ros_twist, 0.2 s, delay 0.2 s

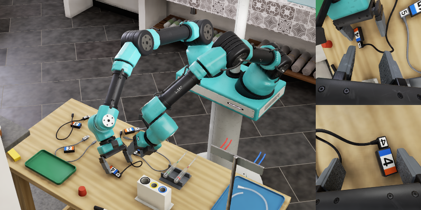R 791 -40 22, 13 64 -75, 98 -20 0, 94. L 757 30 119, 21 -56 -80, -75 43 -50, 45. Camera 1722 921 1362, -61 -50 -61, -63 77 0

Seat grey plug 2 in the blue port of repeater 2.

right_twist: {linear: {x: 0.020, y: -0.056, z: 0.103}, angular: {x: -0.08, y: -0.20, z: 0.26}}
right_gripper: {position: 0.054}
left_twist: {linear: {x: 0.000, y: 0.000, z: 0.000}, angular: {x: 0.00, y: 0.00, z: 0.00}}
left_gripper: {position: 0.045}
